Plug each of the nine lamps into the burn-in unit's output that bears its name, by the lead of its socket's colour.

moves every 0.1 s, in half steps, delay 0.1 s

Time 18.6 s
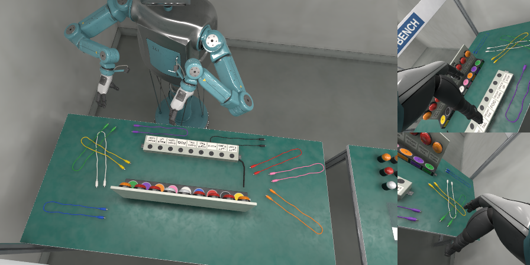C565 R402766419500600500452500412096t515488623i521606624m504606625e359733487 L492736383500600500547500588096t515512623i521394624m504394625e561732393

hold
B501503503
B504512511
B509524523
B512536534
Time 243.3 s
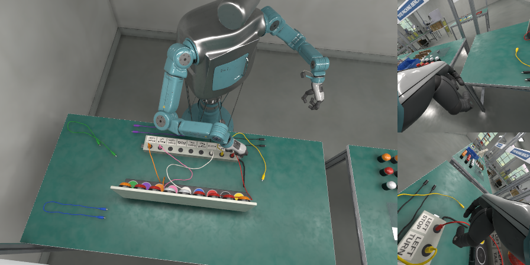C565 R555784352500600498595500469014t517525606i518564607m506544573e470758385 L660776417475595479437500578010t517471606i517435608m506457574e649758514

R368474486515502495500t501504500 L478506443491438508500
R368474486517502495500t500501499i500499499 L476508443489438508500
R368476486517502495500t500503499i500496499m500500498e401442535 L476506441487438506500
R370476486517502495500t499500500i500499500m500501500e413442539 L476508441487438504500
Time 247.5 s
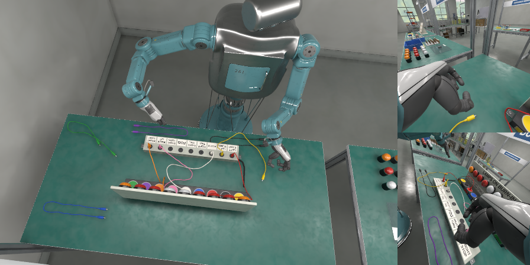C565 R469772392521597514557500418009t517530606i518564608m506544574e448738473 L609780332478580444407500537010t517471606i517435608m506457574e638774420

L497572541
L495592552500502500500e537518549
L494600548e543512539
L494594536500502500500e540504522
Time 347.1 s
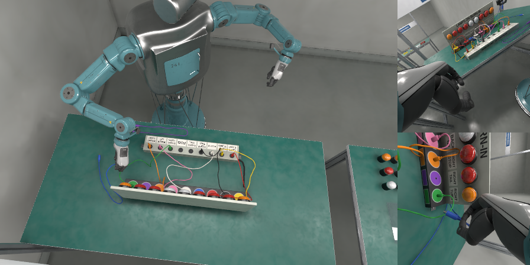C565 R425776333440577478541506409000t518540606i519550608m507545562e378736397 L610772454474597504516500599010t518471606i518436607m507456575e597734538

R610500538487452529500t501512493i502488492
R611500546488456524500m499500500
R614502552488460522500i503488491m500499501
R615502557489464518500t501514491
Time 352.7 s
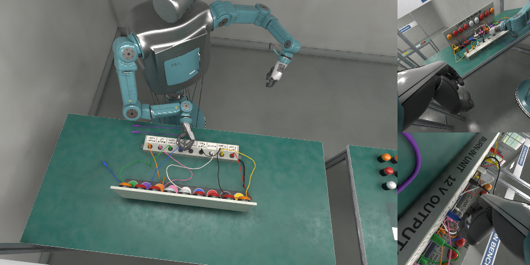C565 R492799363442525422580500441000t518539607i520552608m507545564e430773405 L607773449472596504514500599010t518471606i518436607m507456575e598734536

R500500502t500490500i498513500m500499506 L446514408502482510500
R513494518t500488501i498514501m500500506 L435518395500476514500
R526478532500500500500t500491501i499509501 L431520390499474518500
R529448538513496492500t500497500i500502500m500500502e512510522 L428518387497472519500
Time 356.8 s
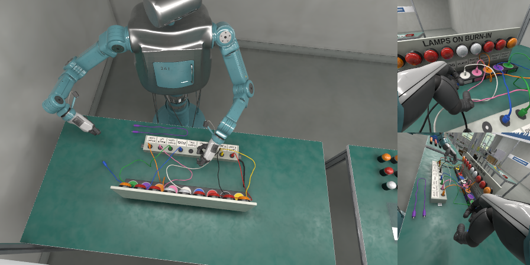C565 R384772381519597517568500426010t518529607i518565608m507544574e358749455 L507784344440580505508500600010t518471606i518436607m507456575e571765429

B509500419
B509500418
B509500418
B509500419
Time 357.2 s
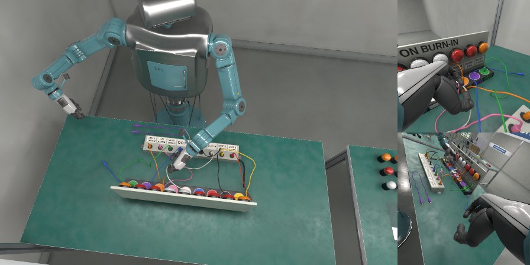C565 R363772404522597512547500412010t518529607i518565608m507544574e356749482 L473784338443580520533500595010t518471606i518436607m507456575e556765403

B508500422
B508500425
B508500428
B507500432
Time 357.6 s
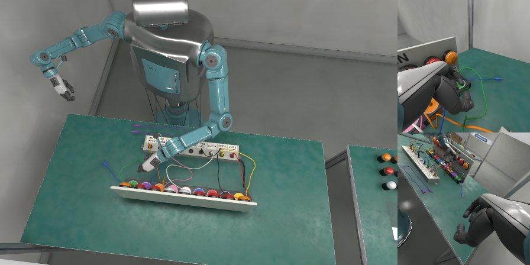C565 R350772429525597506526500403010t518529607i518565608m507544574e361749507 L441784340450580532554500584010t518471606i518436607m507456575e537765384

B507500437
B506500442
B505500448
B505500456
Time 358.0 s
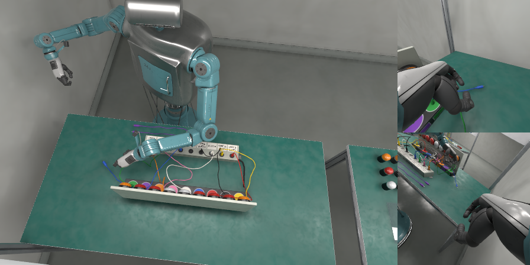C565 R343772451525597502508500400010t518529607i518565608m507544574e369749525 L417784346456580541568500573010t518471606i518436607m507456575e520765373

B504500463
B503500470
B502500478
B502500486
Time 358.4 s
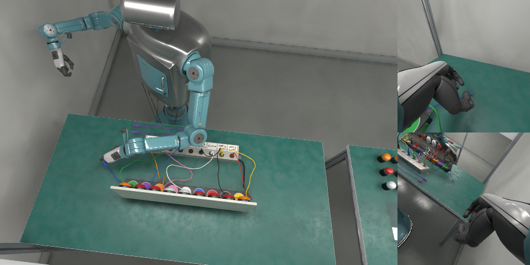C565 R341772463525597500498500400010t518529607i518565608m507544574e374749534 L405784351460580545575500567010t518471606i518436607m507456575e510765368

hold
hold
hold
hold
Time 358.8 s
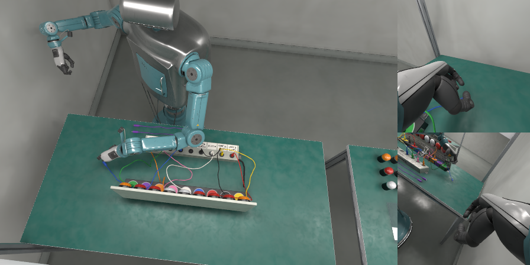C565 R341772464525597500497500400010t518529607i518565608m507544574e374749535 L404784352460580545575500566010t518471606i518436607m507456575e509765367

hold
L494516487
L485534474500502500500
L476558455500504500500
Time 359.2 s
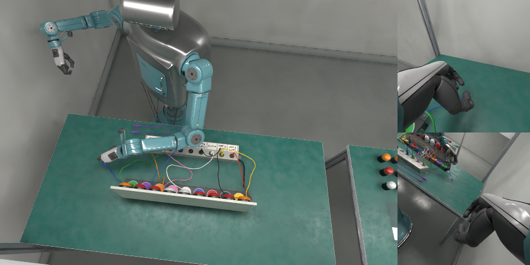C565 R341772464525597500497500400010t518529607i518565608m507544574e374749535 L403788349461580545576500566010t518471606i518436607m507456575e507764367

L470574444500504500500
L469582448
L473578462498502500500
L480562479
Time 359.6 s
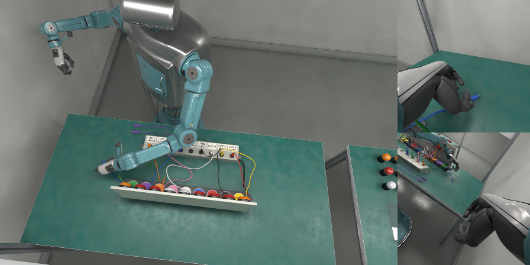C565 R341772464525597500497500400010t518529607i518565608m507544574e374749535 L397804339462580547577500563010t518471606i518436607m507456575e497762367

L488542492
L496524499
L498514500
hold
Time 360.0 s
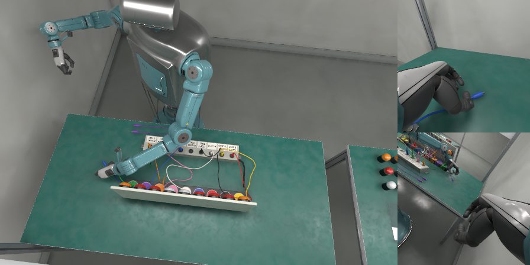C565 R341772464525597500497500400010t518529607i518565608m507544574e374749535 L395810338462580546577500563010t518471606i518436607m507456575e493762368

hold
hold
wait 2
L510518498493496493500
L516534497485494486500
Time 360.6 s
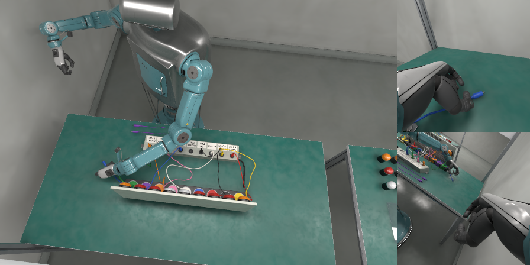C565 R341772464525597500497500400010t518529607i518565608m507544574e374749535 L395810338462581545577500564010t518471606i518436607m507456575e494763369

L507538505488496488500
L490530514
L486526515
L490522512
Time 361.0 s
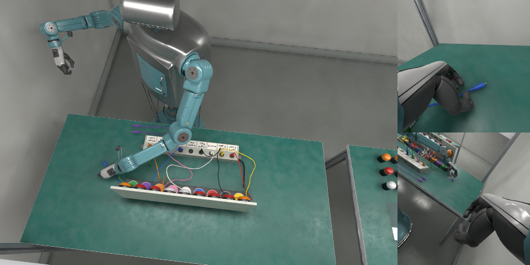C565 R341772464525597500497500400010t518529607i518565608m507544574e374749535 L396818340467586539575499566010t518471606i518436607m507456575e492764371

L495518507
L497514505
L498510502
L500510502500500500500i500499501
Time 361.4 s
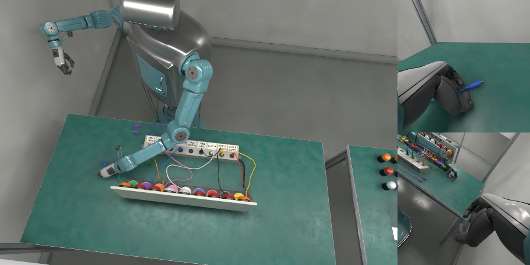C565 R341772464525597500497500400010t518529607i518565608m507544574e374749535 L395820340466586539575500566009t518471606i518436607m507456575e491764372

Lt499499501
hold
Li499498502
Lt499495501i500504501
hold
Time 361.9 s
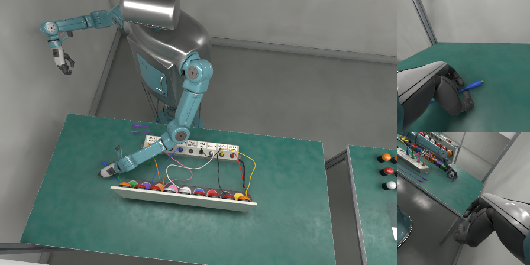C565 R341772464525597500497500400010t518529607i518565608m507544574e374749535 L395820340466586539575500566009t518470606i518436607m507456575e491764372

Li500504500
Lt499497500i501505500
hold
Lt499498500i501504501
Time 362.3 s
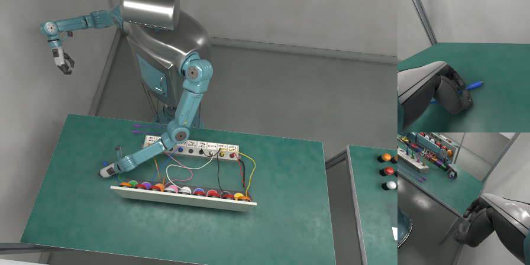C565 R341772464525597500497500400010t518529607i518565608m507544574e374749535 L395820340466586539575500566002t519466606i519442607m507456575e491764372

Lt499498500i500504500
Lt499498500i500504500
Lt499497500i500504500
Li500504500
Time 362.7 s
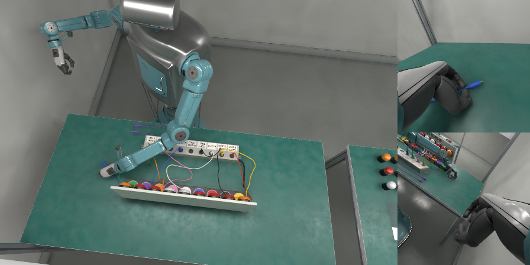C565 R341772464525597500497500400010t518529607i518565608m507544574e374749535 L394820340466586539575500566000t519464606i519446607m507456575e491764372

Lt499497499i500503499m500500499
Lt501487492i503512492m500500497
Lt502478485i505519485
Lt502476483i505521483m500500497
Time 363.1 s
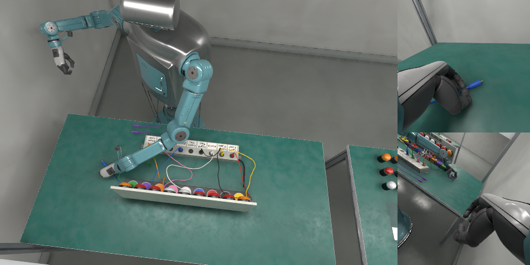C565 R341772464525597500497500400010t518529607i518565608m507544574e374749535 L394820340466586539575501566000t519462605i519448607m507456573e491764372

Li505520485m500500497
Lt502479486m500500497
Lm500500497
Li505519485m500500497
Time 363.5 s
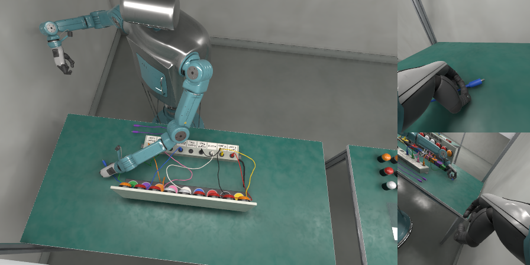C565 R341772464525597500497500400010t518529607i518565608m507544574e374749535 L395821341466586539575500566000t519459604i520451605m507456569e491764372

Lt503478485i505520485m500500497
Lm500500497
L500492502t503478484m500500497
L498468500t503477484i505520484
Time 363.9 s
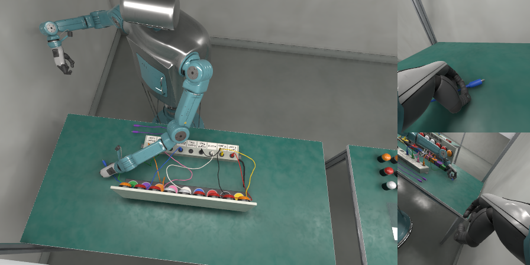C565 R341772464525597500497500400010t518529607i518565608m507544574e374749535 L395821341466586539575500566000t519459605i520451606m507456565e491764372

L494430499500502500500t503478485i505519485m500499498
L491396497500504500500t502482488i504517488m500499498
L490374490500510500500t501485491i503514491m500499498
L490368479500518500500
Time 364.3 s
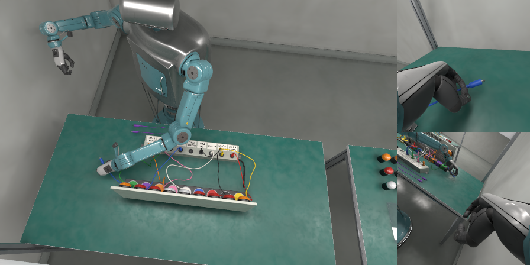C565 R341772464525597500497500400010t518529607i518565608m507544574e374749535 L393805340467586539577500564000t519459606i520451607m507455563e493761367

L498370462498524500500t502483489i504516489
L508378442496526499500t501486491i503513491
L522388425493526497500t501488493i502511493
L533394419493526497500
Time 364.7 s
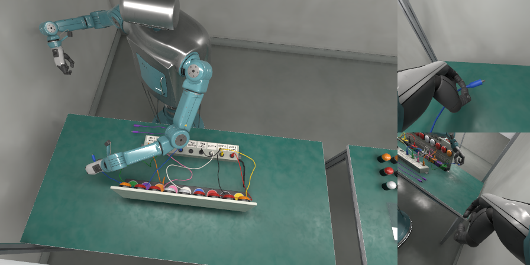C565 R341772464525597500497500400010t518529607i518565608m507544574e374749535 L394778331474587542586501551000t518459606i520451607m507455562e489747356

L549402421489526496500
L568408425487526496500t501487492i502512492m500500501
L589418438483524495500
L605430452481524495500t501488493i502511493
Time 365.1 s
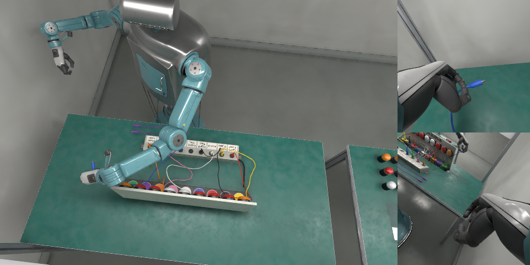C565 R341772464525597500497500400010t518529607i518565608m507544574e374749535 L409756314486592537595502532000t519460606i520451607m507455562e490731348

L616442468477522494500t501487492i502512492
L623452485475522494500t502484490i503514490e598496481
L627464507471520495500t502482488i504516488e616508488
L628476527469518495500t502480486i504518486
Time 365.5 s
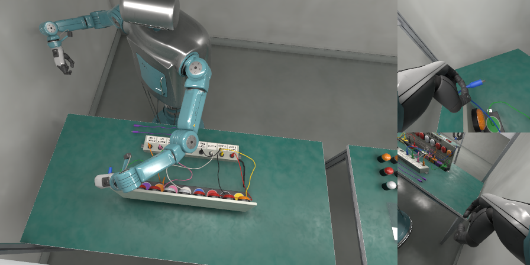C565 R341772464525597500497500400010t518529607i518565608m507544574e374749535 L431747309493597523598503518000t518460606i520451607m507455563e509730344

L622490548465518498500t503478484i505519484
L613502570463516498500t504476482i506521482
L594508575465512498500
L574512564471510499500
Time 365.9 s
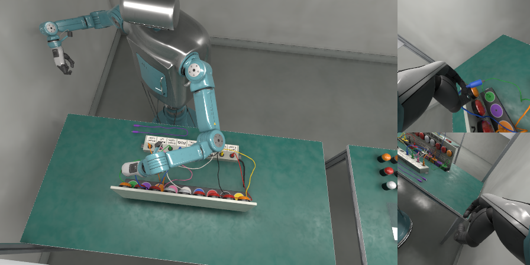C565 R341772464525597499497500400010t518529607i518565608m507544574e374749535 L456745318496600498600505505000t518459606i520451607m507455563e539733350

L559516551476508500500e609466542
L556518543478506500500e607442547
L550516532480504499500e589448546
L542516521484504501500e556488541
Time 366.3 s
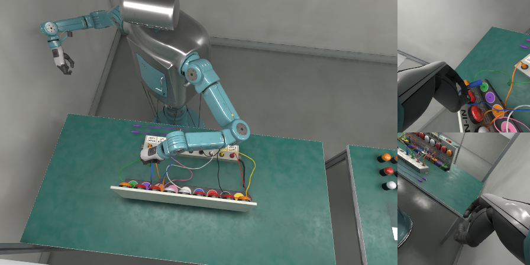C565 R341772464525597499497500400010t518529607i518565608m507544574e374749535 L469747328495598479600505500000t518459606i520451607m507455563e560724359

L538516510484504501500e531540541
L541516505484504501500t503477483i505520483e518570546
L545516504484502501500t503479485i505519485
L555520503480502501500t503478484i505520484
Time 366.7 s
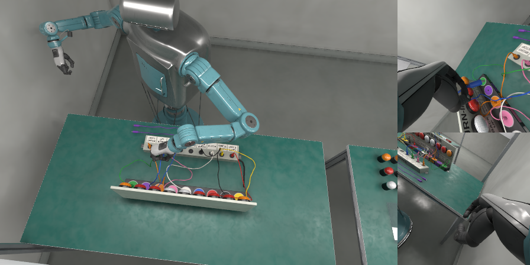C565 R341772464525597500497500400010t518529607i518565608m507544574e374749535 L477751330493594467600506496000t518459606i519450607m507455563e565735369

L580534492468504501500t504476481i506521481
L602548479456504503500
L610556467452502504500
L604560454450500502500t504476482
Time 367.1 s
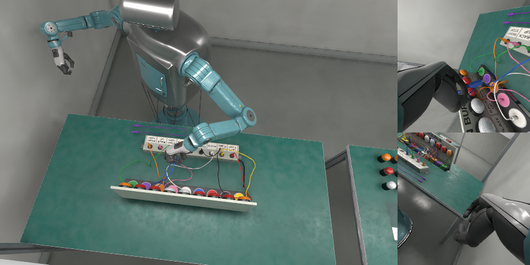C565 R341772464525597500497500400010t518529607i518565608m507544574e374749535 L495758326490583445599507492000t518459606i519450607m507455563e568755394

L589566438450498502500
L575574426450498504500
L560582423452498504500
L545592433456498503500
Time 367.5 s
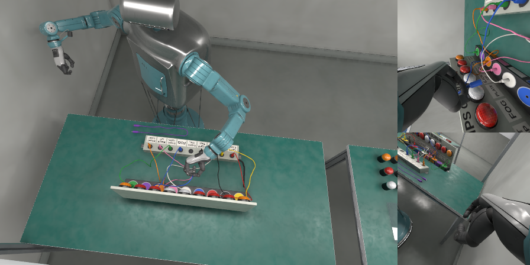C565 R341772464525597500497500400010t518529607i518565608m507544574e374749535 L513771312488559420599507490000t518459606i519450607m507455563e563764411

L525598459468498503500
L509592484480498501500
L499568496
L498544498t504477483i506521482
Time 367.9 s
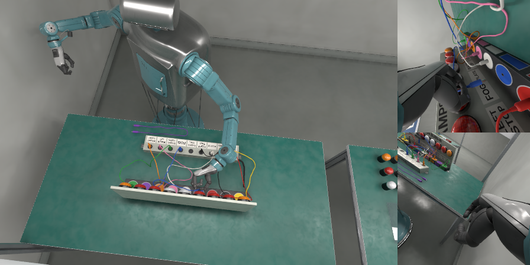C565 R341772464525597500497500400010t518529607i518565608m507544574e374749535 L518790305488541410599507490000t518459606i519450607m507455563e553771414

L498524498t503481486i504518485m500500499
L500512500t502484490i503515489m500499498
L500504500t502488493i503512492
Lt501489493i502511492
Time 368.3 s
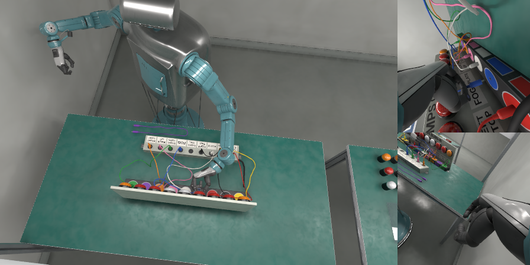C565 R341772464525597500497500400010t518529607i518565608m507544574e374749535 L518794304488541410599507490000t518459606i520450607m507454561e552772414

Lm500500501
hold
hold
Lm500501501
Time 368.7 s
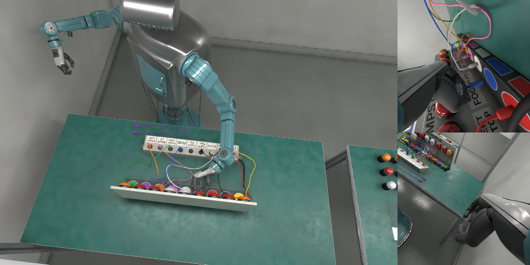C565 R341772464525597500497500400010t518529607i518565608m507544574e374749535 L518794304488541410599507490000t518459606i520450607m507454562e552772414

L500502500
L500510498498500502500
L499516496499500504500
L499516496
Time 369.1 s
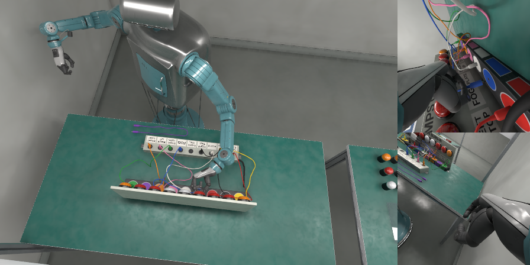C565 R341772464525597500497500400010t518529607i518565608m507544574e374749535 L518796304488540409599508490000t518459606i520450607m507455563e551773414

L500512498
L500510500
L500510500
L502514502
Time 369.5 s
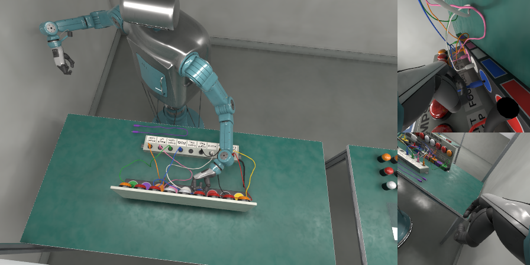C565 R341772464525597500497500400010t518529607i518565608m507544574e374749535 L517798304488540409599509490000t518459606i520450607m507455563e550773414

L502516502t502486491i503513491
L502520502t502484489i503515489
L502522500t503481487i504517487
L502524500t504479485i505519485
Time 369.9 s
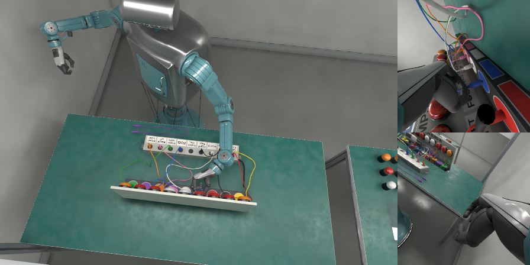C565 R341772464525597499497500400010t518529607i518565608m507544574e374749535 L518799304487540409599509490000t517459606i519450607m507455563e549774413

L502528502t504477483i505521483
L502532502t505477482i506522482
L502528502
hold
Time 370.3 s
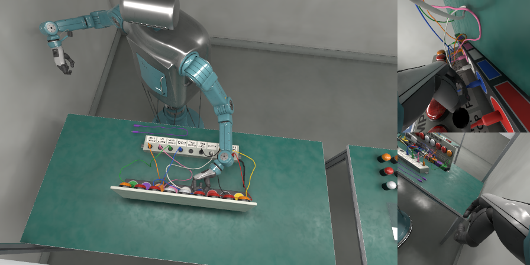C565 R341772464525597499497500400010t518529607i518565608m507544574e374749535 L518800304487539409599509490000t517459606i519450607m507455563e548774413

hold
L500514500500500500500
L500504500t504482487i504516487m499500502
L500502500t502496495i501502496m500503504
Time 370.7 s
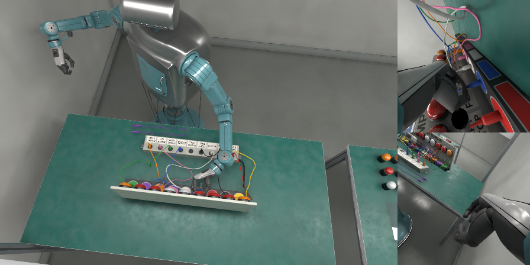C565 R341772464525597500497500400010t518529607i518565608m507544574e374749535 L518800304487540409599509490000t517459606i519450607m507455563e548774414

L500500502t500509500i498488500m499501509
L501496516500500500500t500512501i498485501m500501506
L501490530506502499500t500514503i498484502m500500504
L503484532524502496500t500507501i499493501m500500502
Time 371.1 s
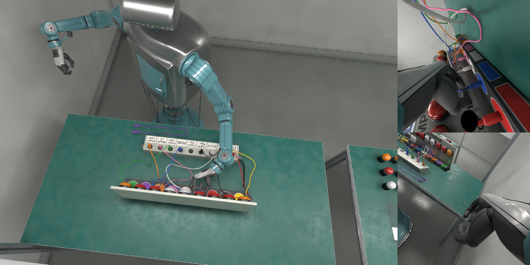C565 R341772464525597500497500400010t518529607i518565608m507544574e374749535 L518799307487541410599509490008t518469606i518436607m506457570e550773416

L504480524541504493500t500502500i500499500m500499504
L503476516551504491500t500499499
L502470510557504490500
L500466500559504490500t500499500
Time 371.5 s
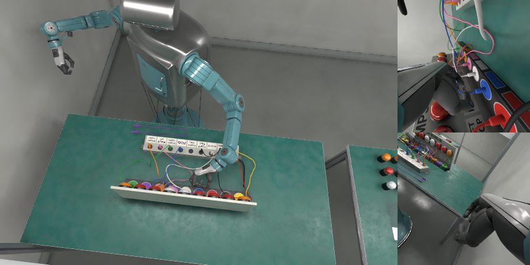C565 R341772464525597500497500400010t518529607i518565608m507544574e374749535 L519795312488569429599506490011t518471606i518435607m506456574e564763409

L498460490557502490500
L498456486549502490500
L498452486539500489500
L499454492525500492500
